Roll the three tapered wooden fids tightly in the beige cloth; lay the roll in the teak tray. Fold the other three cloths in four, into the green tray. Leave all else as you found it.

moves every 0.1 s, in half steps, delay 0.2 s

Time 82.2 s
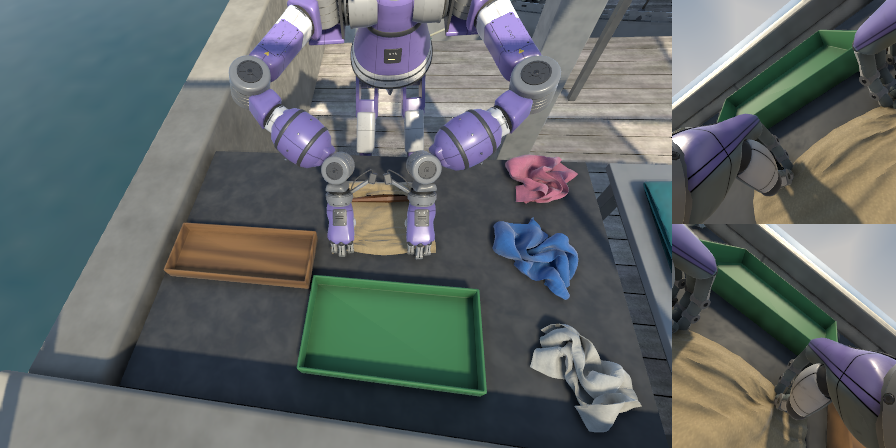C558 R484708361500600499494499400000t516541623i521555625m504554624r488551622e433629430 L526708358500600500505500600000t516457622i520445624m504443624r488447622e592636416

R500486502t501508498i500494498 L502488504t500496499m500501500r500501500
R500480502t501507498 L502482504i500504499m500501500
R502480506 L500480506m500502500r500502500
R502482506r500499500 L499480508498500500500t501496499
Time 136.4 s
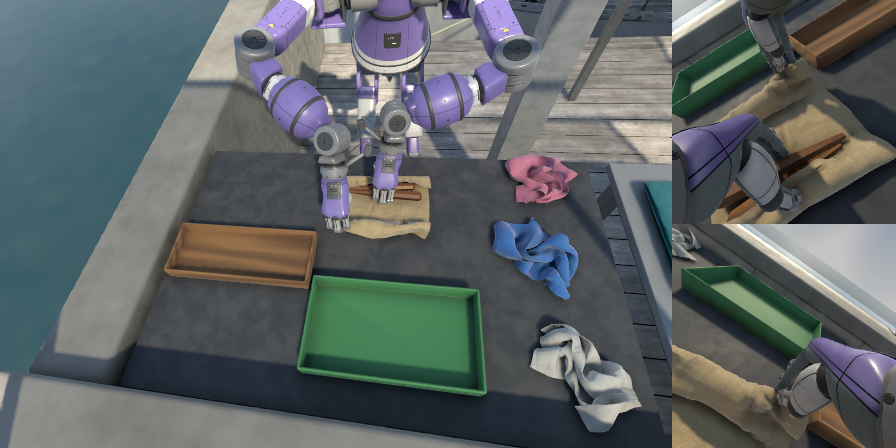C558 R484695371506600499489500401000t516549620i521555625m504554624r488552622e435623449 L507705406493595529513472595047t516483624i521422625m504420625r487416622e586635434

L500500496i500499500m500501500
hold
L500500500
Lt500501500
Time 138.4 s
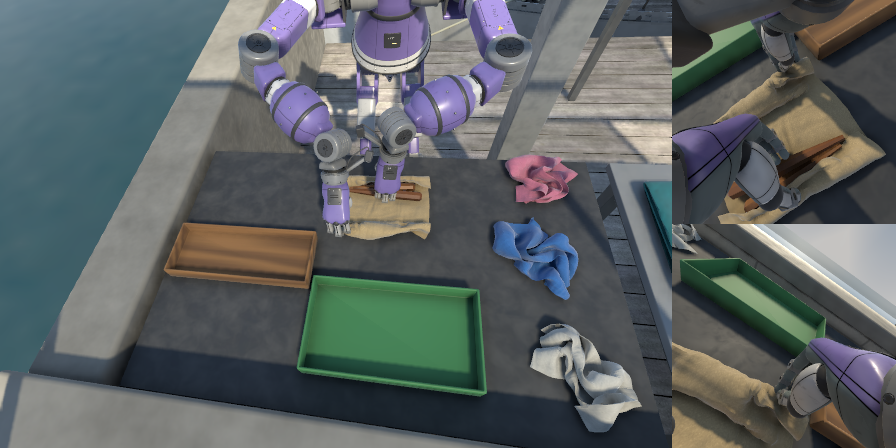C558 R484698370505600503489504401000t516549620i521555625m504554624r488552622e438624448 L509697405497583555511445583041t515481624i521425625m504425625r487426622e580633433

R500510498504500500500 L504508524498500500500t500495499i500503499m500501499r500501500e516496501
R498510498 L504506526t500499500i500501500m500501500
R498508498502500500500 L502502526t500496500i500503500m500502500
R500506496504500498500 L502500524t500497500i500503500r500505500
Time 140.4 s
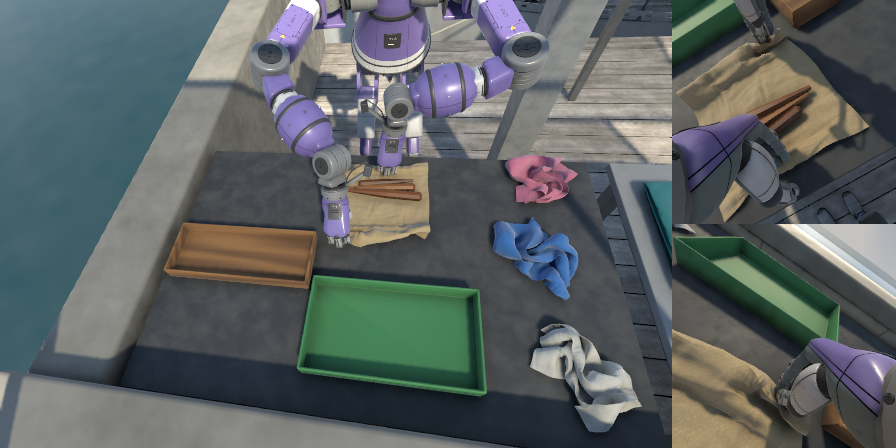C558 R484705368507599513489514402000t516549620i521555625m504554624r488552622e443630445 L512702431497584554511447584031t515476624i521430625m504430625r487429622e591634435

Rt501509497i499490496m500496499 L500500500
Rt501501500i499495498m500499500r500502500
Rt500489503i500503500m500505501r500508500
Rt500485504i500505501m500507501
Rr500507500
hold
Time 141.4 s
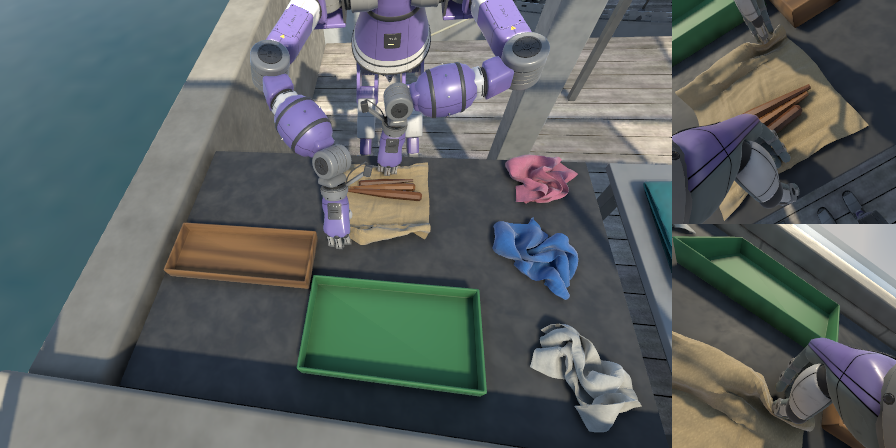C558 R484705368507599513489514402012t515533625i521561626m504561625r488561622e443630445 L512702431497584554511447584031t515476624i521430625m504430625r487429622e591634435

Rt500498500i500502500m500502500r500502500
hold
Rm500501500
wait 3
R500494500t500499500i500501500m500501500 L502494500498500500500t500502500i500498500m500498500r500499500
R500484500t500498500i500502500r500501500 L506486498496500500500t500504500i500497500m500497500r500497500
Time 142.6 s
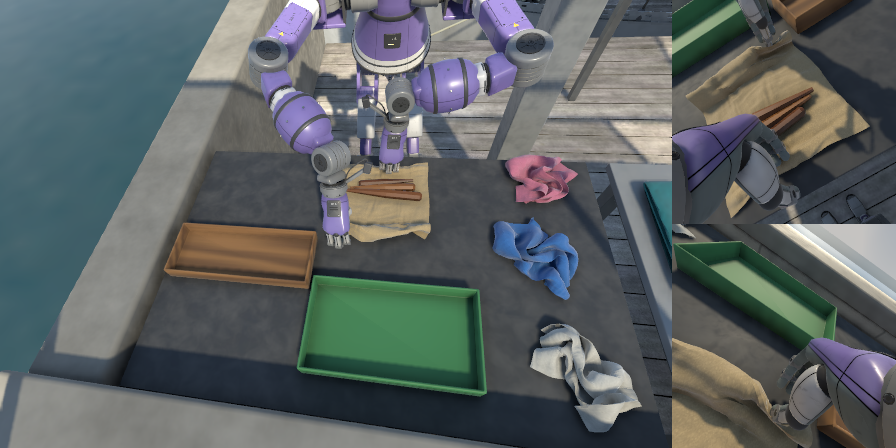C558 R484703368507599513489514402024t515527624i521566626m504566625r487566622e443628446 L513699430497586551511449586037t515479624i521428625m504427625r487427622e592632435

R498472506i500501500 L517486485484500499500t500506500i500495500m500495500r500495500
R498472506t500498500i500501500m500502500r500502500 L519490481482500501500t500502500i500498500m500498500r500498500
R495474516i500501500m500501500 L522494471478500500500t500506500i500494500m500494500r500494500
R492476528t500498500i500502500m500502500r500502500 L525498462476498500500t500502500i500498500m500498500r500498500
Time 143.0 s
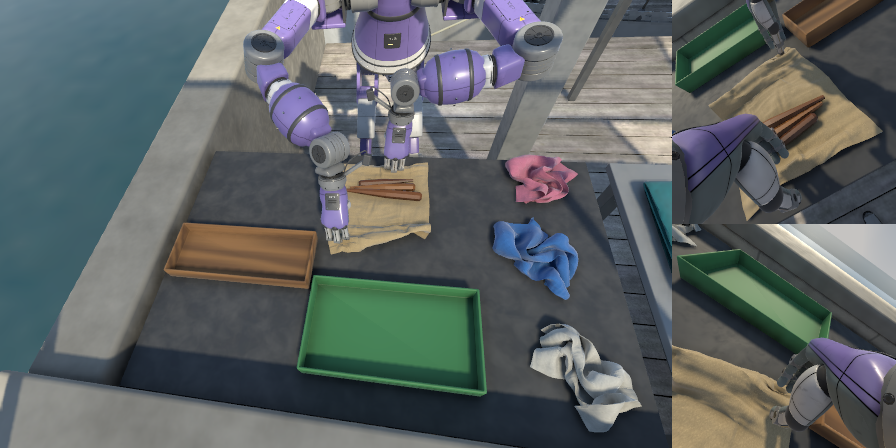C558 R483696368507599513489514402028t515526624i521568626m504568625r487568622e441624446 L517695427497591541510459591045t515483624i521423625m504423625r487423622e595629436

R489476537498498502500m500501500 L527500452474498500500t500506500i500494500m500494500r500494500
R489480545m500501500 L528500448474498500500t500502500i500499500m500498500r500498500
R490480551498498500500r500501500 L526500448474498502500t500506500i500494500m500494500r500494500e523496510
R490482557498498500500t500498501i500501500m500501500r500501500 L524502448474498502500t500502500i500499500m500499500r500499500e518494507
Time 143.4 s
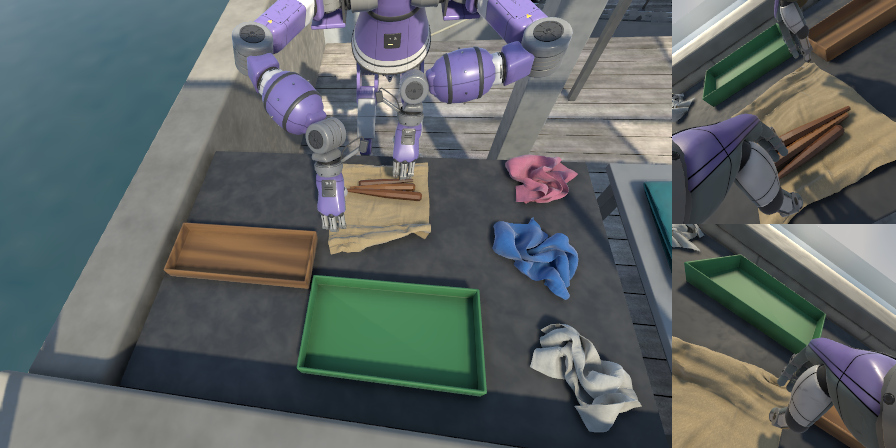C558 R482690375506599512490512401031t515524624i521570626m504570625r487571622e435620449 L522695417496597522510478597056t515489624i521417625m504417625r487417622e601628437

R490486561496498500500 L521500451478498500500t500505500i500495500m500495500r500495500e516502507
R492490562496498500500t500498500i500502500m500502500r500501500 L519502459482498501500t500502500i500499500m500499500r500498500e512508507
R495492564498498500500 L512504473488498501500t500503500i500497500m500497500r500497500
R501498564498496500500r500502500 L505508486494498500500i500498500
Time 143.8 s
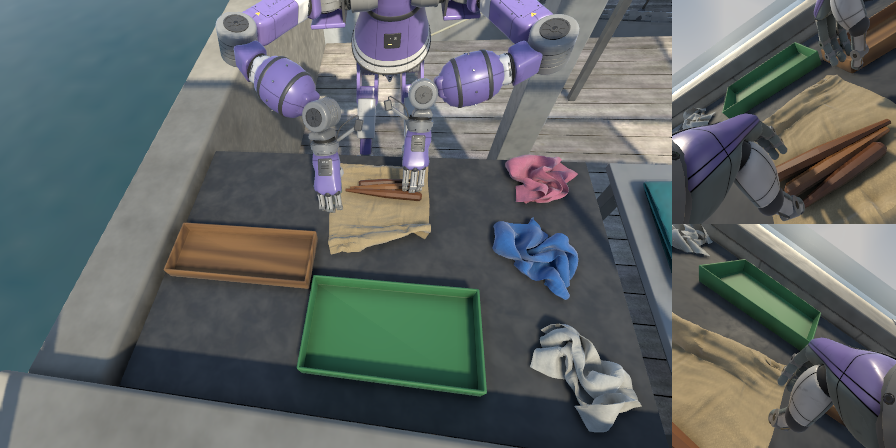C558 R480687388506599509491509401034t515522625i521571626m504571625r487572622e426617456 L527695405495600505508495600064t515493624i521414625m504413625r487413622e605628439

R501502564494496502500r500501500e470498530 L502518494
R503504564494498502500t500499500i500501500m500501500r500501500e476500526 L500528498498500500500m500499500
R503506564494500500500e474506528 L500538500
R504510560492498499500e480510525 L500540500
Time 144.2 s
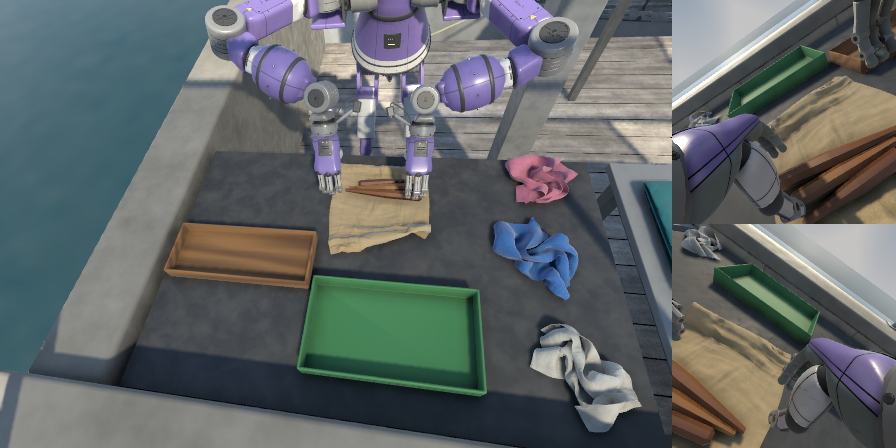C558 R480687401505600505493505400036t514521624i521572626m504572625r487573622e418616464 L528698402495600501507500600068t515495624i521411625m504412625r487411622e605630440

R502514550 L500538502
R502504532496500500500 L498518498
R501506516 L500514502
hold
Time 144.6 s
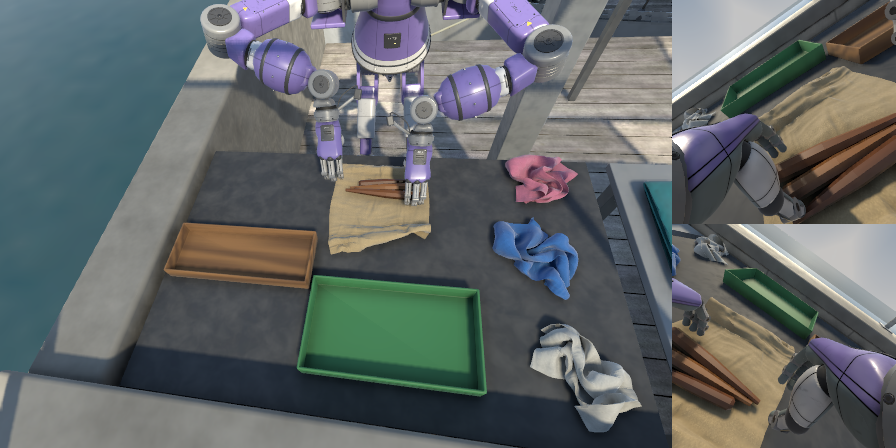C558 R481688413506600500494501400038t514521624i521573626m504573625r487573622e414618469 L528705402495600500508500600069t515495624i521411625m504411625r487411622e604634440

hold
hold
hold
hold
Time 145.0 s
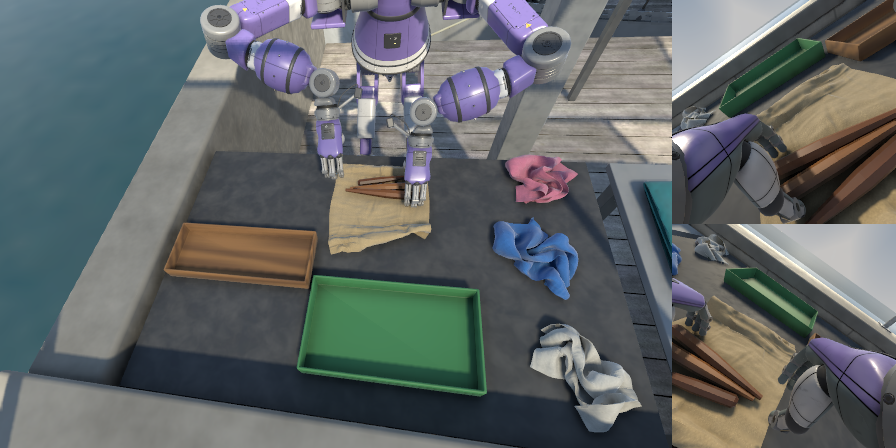C558 R481689414505600500493500400038t514521624i521573626m504573625r487573622e413619470 L528706402495600500508500600069t515495624i521411625m504411625r487411622e604635440

Li500501500m500501500
hold
L502500502t500498500i500503500m500503500r500502500
Lt500495500m500501500
L500500504t500497500m500502500
L500500504t500497500i500502500r500503500
L500500504t500496500i500503500m500502500r500504500
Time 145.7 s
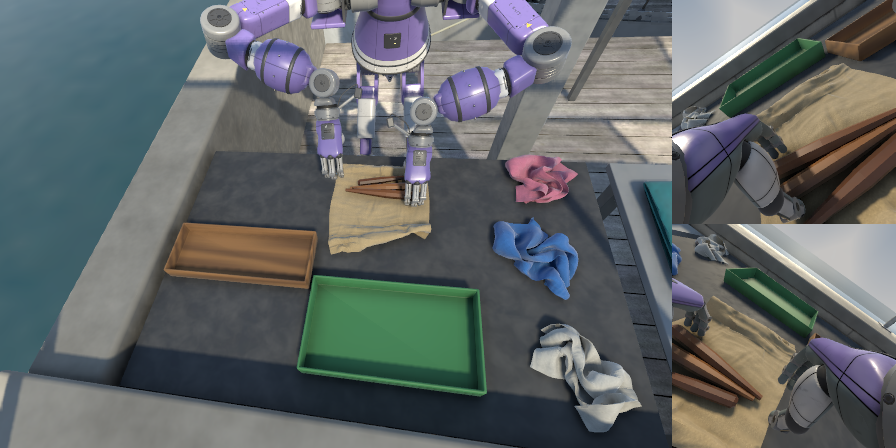C558 R481689414505600500493500400038t514521624i521573626m504573625r487573622e413619470 L529706403495600500508500600065t515493624i521414625m504413625r487412622e604635440

L500500504t500499500i500501500m501500500
L500500504t500495500i500503500m500502500r500504500
L500500504t500498500m500502500r500502500
L502500504t500496500i500505500m500505500r500504500
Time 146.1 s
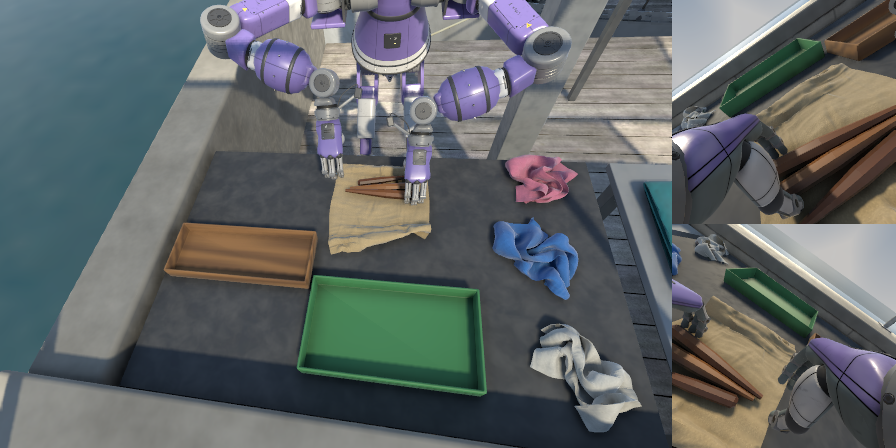C558 R481689414505600500493500400038t514521624i521573626m504573625r487573622e413619470 L528706403495600500508500600059t515490624i521416625m504415625r487416622e604635440

L502500504m500505500
L500500504i500501500m500501500r500504500
L500500504t500496500i500502500m500501500
L500500504t500501500i500501500
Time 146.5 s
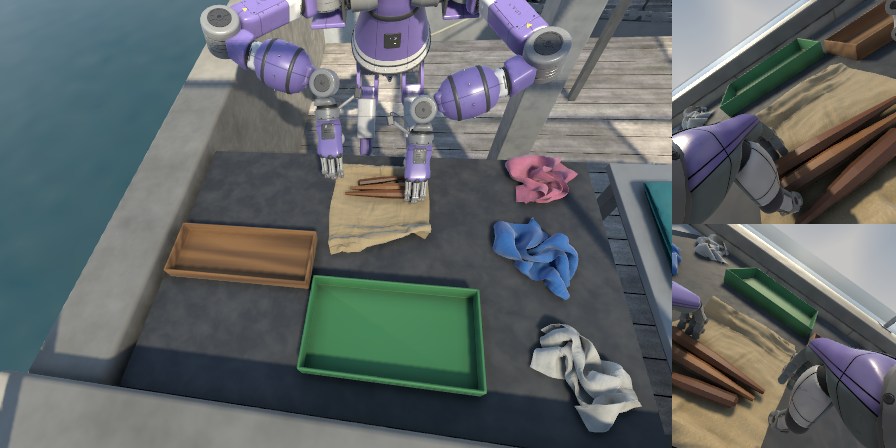C558 R481689414505600500493500400038t514521624i521573626m504573625r487573622e413619470 L529706404495600500508500600052t515486624i521420625m504419625r487420622e605636440

Lt500497500i500503500m500502500
Lt500499500m500502500
Lt500498500i500501500m500501500r500501500
L500500502t500496500i500502500r500504500
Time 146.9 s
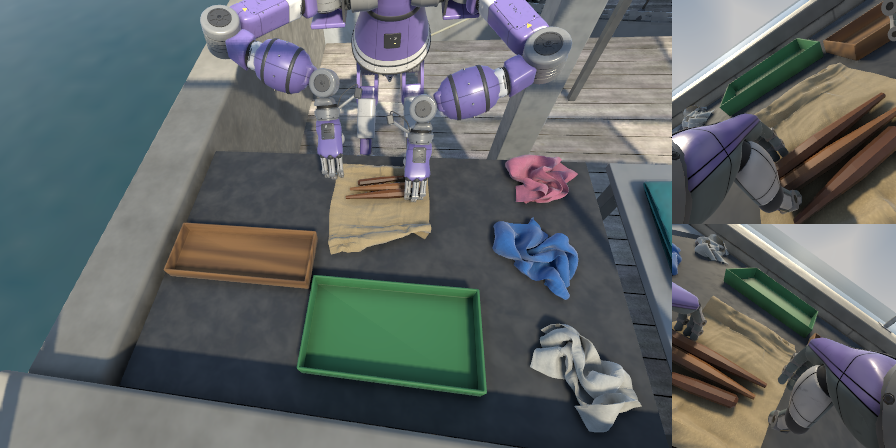C558 R481689414505600500493500400038t514521624i521573626m504573625r487573622e413619470 L529706405495600500508500600049t515485624i521421625m504420625r487422622e605636440

Lm500501500
Li500503500
Lt500496500i500504500m500502500
hold
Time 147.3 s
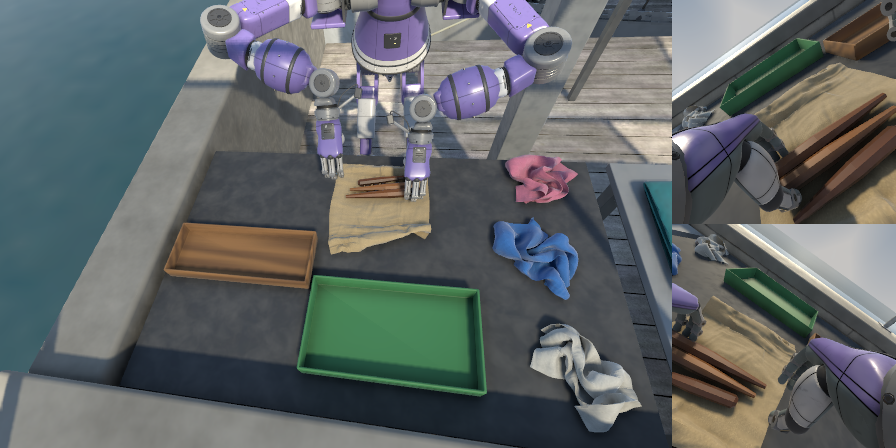C558 R481689414505600500493500400038t514521624i521573626m504573625r487573622e413619470 L529706405495600500508500600046t515483624i521422625m504421625r487425622e605636441

Lt500501500i500501500m500502500r500498500
Lt500500499i500501500r500497500
hold
Lt500499500i500502500r500499500
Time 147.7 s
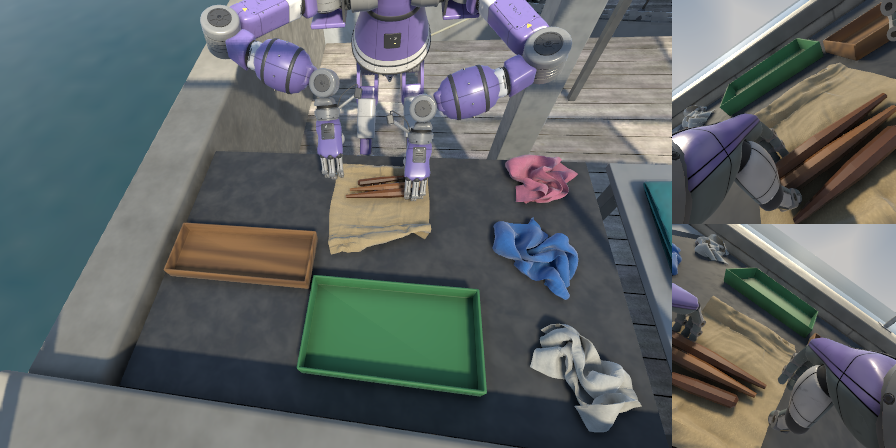C558 R481689414505600500493500400038t514521624i521573626m504573625r487573622e413619470 L529706405495600500508500600046t515483625i521423626m504423625r487424622e605636441

hold
Lt500500501i500501500m500502500r500503500
Lt500495500i500503500m500501500r500506500
Lt501493499i500504499m500502499
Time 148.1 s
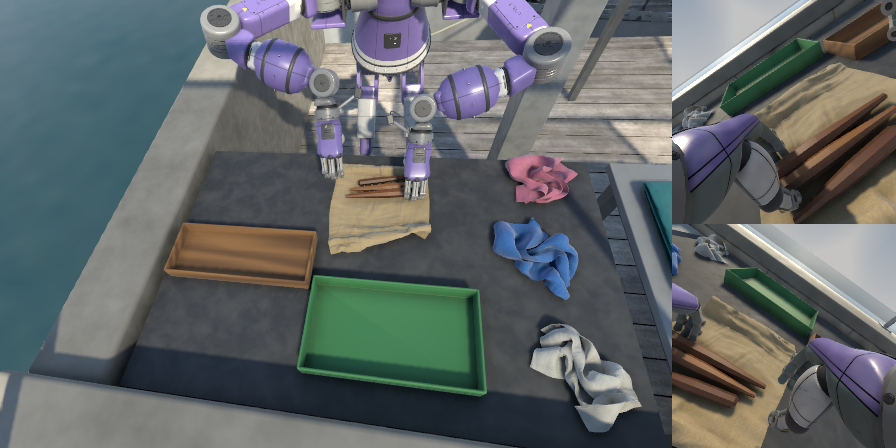C558 R481689414505600500493500400038t514521624i521573626m504573625r487573622e413619470 L529706405495600500508500600046t515484624i521423626m504424625r487423622e605636441

Lr500504500
Lt500493499m500502500r500502499
hold
hold
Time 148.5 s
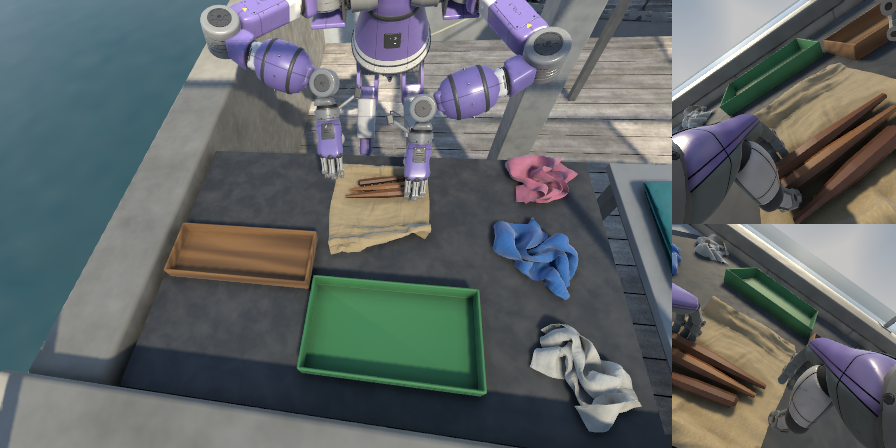C558 R481689414505600500493500400038t514521624i521573626m504573625r487573622e413619470 L529706405495600500508500600044t515483624i521424625m504425625r487427622e605636441

Lr501500500
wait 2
L498500500500502500500r500501500
hold
L494500502500502500500
L492500501500504500500
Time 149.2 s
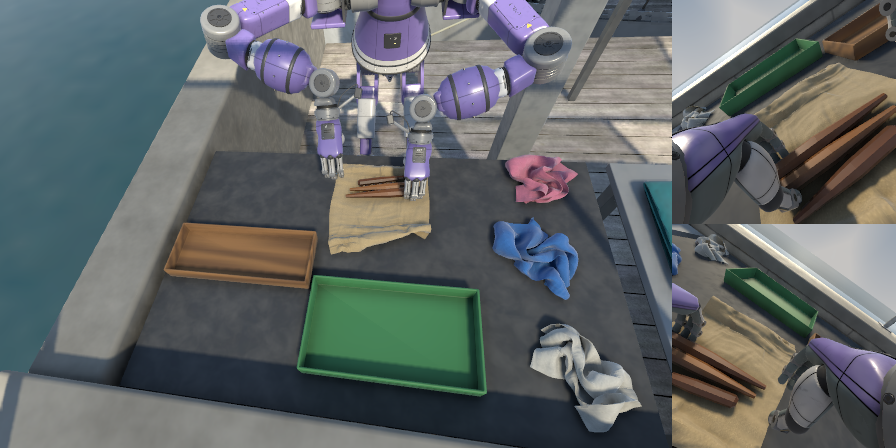C558 R481689414505600500493500400038t514521624i521573626m504573625r487573622e413619470 L528706405495600500508500600044t515483624i521424625m504425625r488426622e605636441

L492500501
L494500502500504500500
L492500501500504500500
L492500501500504500500t500493499
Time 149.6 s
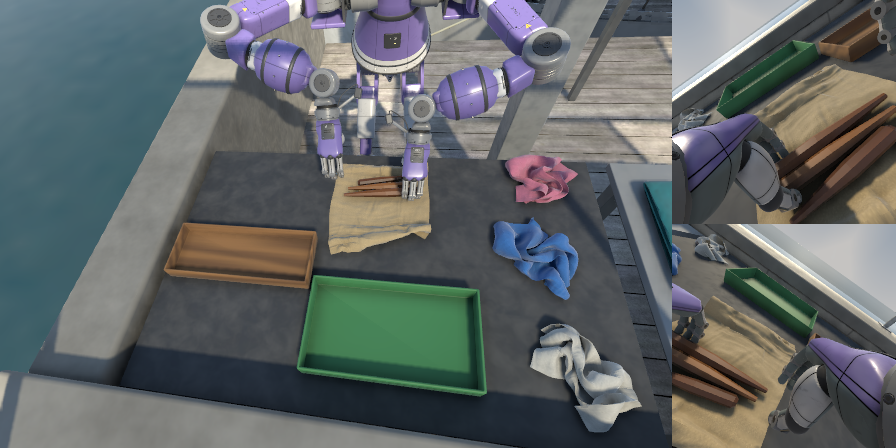C558 R481689414505600500493500400038t514521624i521573626m504573625r487573622e413619470 L527706406495600500510500599044t515483624i521424625m504425625r488426622e604636440

L494500502
hold
L498500500
Li500504500
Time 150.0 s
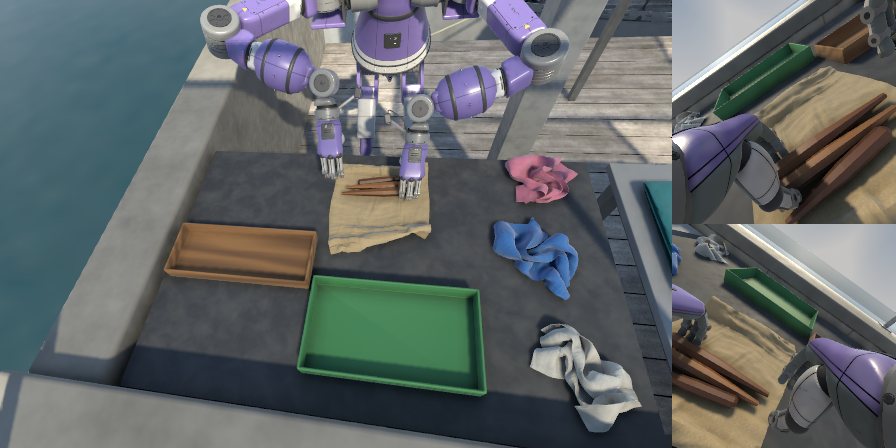C558 R481689414505600500493500400038t514521624i521573626m504573625r487573622e413619470 L526706406495600500513500599044t515483624i521424625m504425625r488426622e603636440

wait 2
Lt500497500i500502500m500501500r500501500
Lt499500500i500500499m500501500r500501500
Lt500501500i500499500m500499500r500499500
Lt500501500i500498500m500498500r500498500
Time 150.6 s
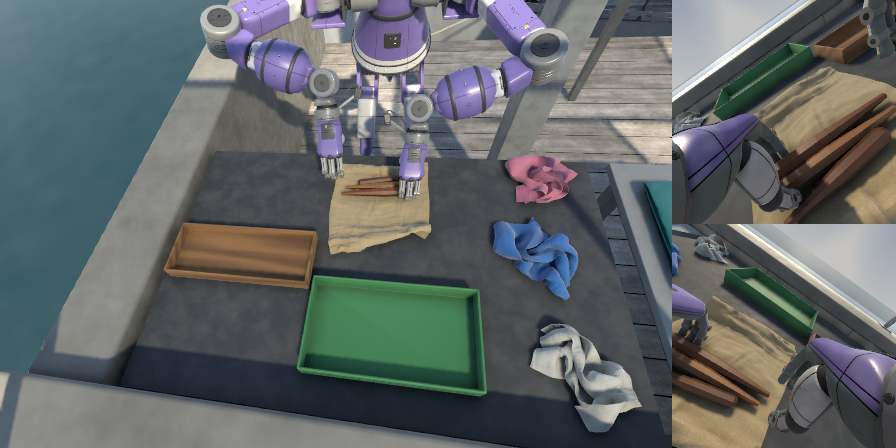C558 R481689414505600500493500400038t514521624i521573626m504573625r487573622e413619470 L525706406495600500513500599044t515483624i521424626m504425626r488426622e603636440

Lt500502500i500497500m500497500r500497500
Lt500503500i500497500m500497500r500496500
Lt500503500m500497500
Lm500497500r500496500
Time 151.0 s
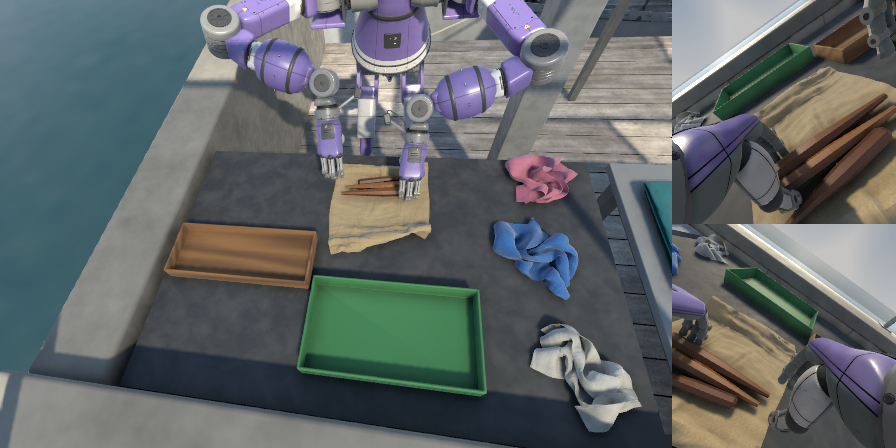C558 R481689414505600500493500400038t514521624i521573626m504573625r487573622e413619470 L525706406495600500513500599048t515485624i521422625m504423626r488425622e603636440

Lr500496500
hold
hold
hold
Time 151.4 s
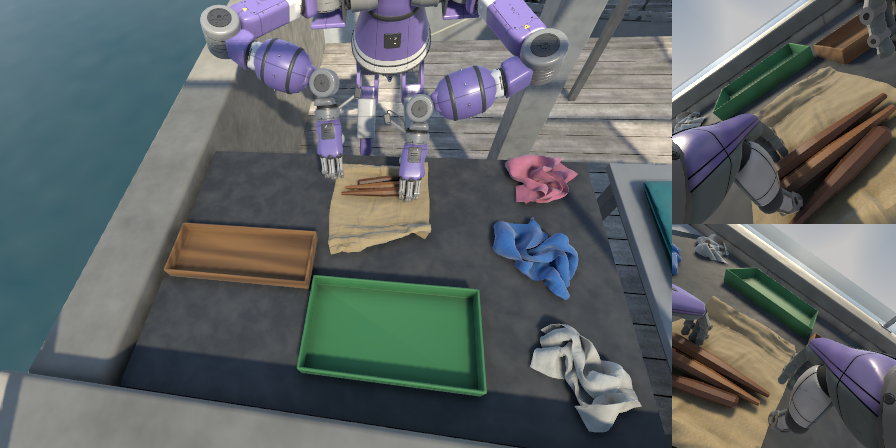C558 R481689414505600500493500400038t514521624i521573626m504573625r487573622e413619470 L525706406495600500513500599053t515487624i521420625m504419626r488420622e603636440

R500502500 L500486500e502486498
R502504500 L500472500e506480498
R506506500 L500460500e508476499
R510508501r500501500 L502456502t500499500m500501500r500502500e508472499
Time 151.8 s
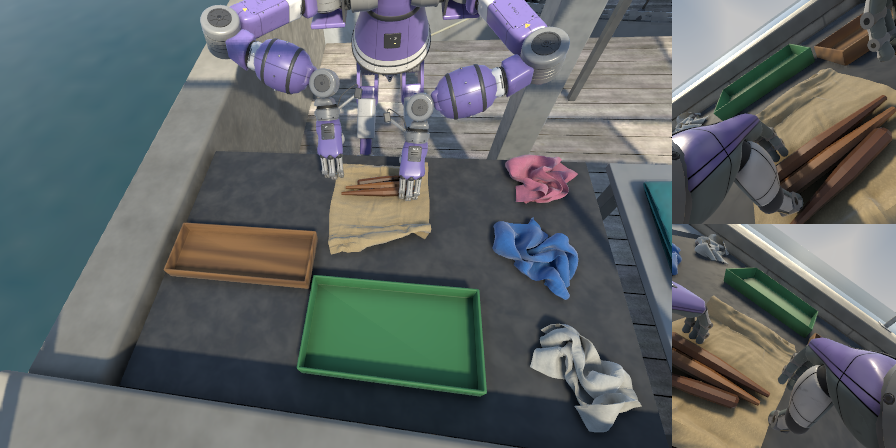C558 R481689414505600500493500400038t514521624i521573626m504573625r487573622e413619470 L525704406495600500513500599053t515488624i521420625m504419626r487418622e603635440

R522510504500496502500 L513460511500500498500t500494500i500503500m500502500
R532510504500494504500t501499500i500501500m500501500 L526474524500498496500t500497500i500502500m500503500
R538510507500494506500 L534484530500496496500t500497500m500502500r500503500
R540508507500494506500 L538490535500494496500t500495499i500503499m500503499r500504500
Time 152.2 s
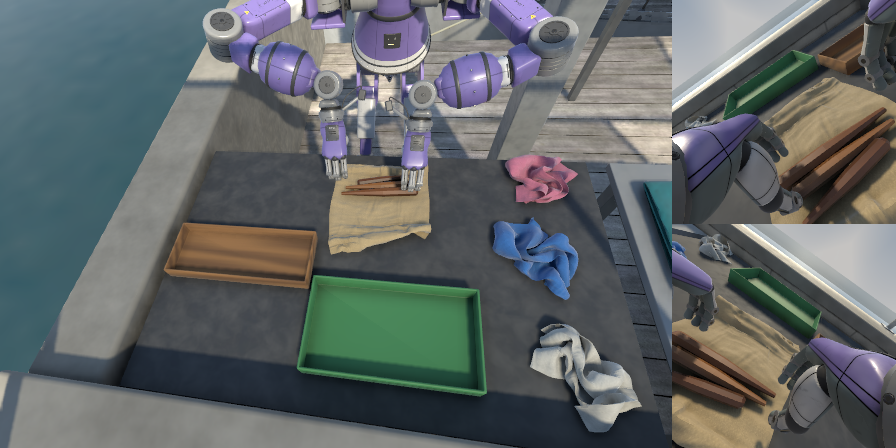C558 R484691414505600500495500400038t514520624i521573626m504573625r487574622e415620467 L527696408496600500512500599049t515485625i521421625m504420626r488420622e605630440

R539508509500492504500e530502470 L538492535500494494500t500499500i500501500m500501500
R540510507500492504500e530500470 L536494535t500496500i500503500m500502500r500504500
R542514507500492502500e534508470 L532498534500498498500t500499500i500501500m500502500
R546520507500492500500e536512470 L528504534498498498500t500497500i500505500m500505500r500504500
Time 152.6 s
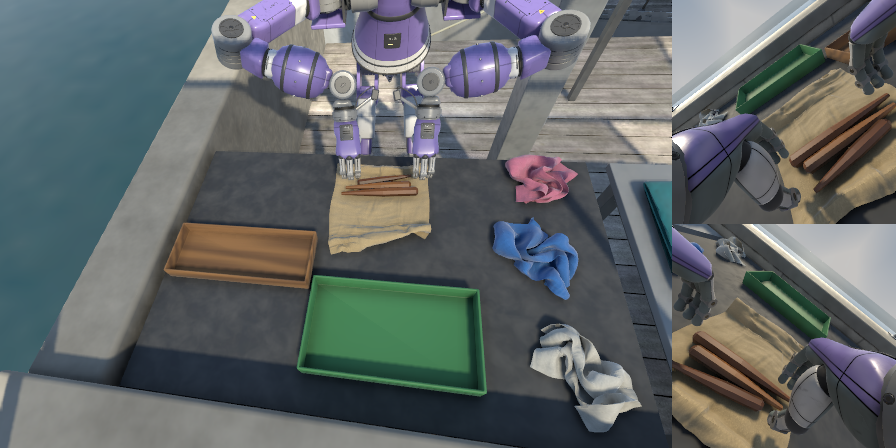C558 R491692415501600500499500400039t515520624i521574626m504574626r487574622e421621461 L535694414499600500509500600043t515481624i521423625m504423625r488423622e611628443

R546524505500492500500 L524508532496500498500i500501500m500501500r500502500
R540526503500494500500 L516510527496500500500t500496500i500502500m500501500r500502500
R532522502500496500500 L511512519t500498500i500502500m500502500
R520514501500496500500 L507510513498500500500t500497500
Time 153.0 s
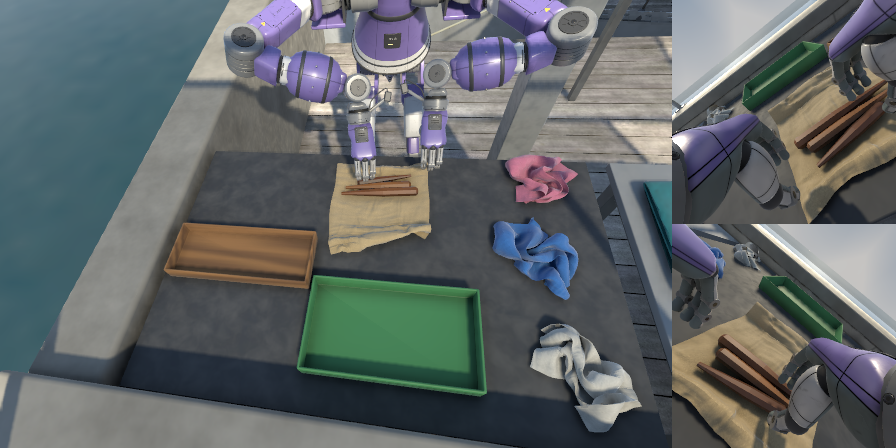C558 R501697417500600500506500400039t515520624i521574626m504574626r487574622e428623454 L541695422500600498508502600038t515479624i521426625m504426625r488427622e617629446

R508508501 Lt500501500i500501500
R502502500 Lt500498500
Lt500501500i500501500
Li500501500
